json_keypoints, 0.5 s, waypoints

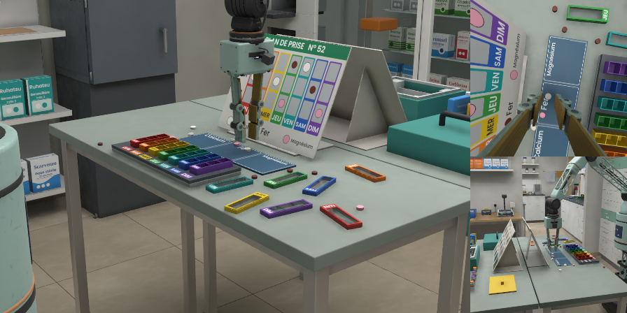R 859 269 59, 0 0 -100, -100 0 0, 32. Base. Camera -242 -1112 546, 58 76 -30, 79 -61 -1
{"arm": {"points": [859.5, 268.4, 179.3, 885.0, 268.6, 59.2, 833.1, 268.7, 59.4]}, "base": [0.0, 0.0, 0.000]}

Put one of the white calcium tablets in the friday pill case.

{"arm": {"points": [860.3, 269.0, 150.6, 885.9, 269.0, 30.5, 834.1, 269.2, 30.7]}, "base": [0.0, 0.1, 0.000]}
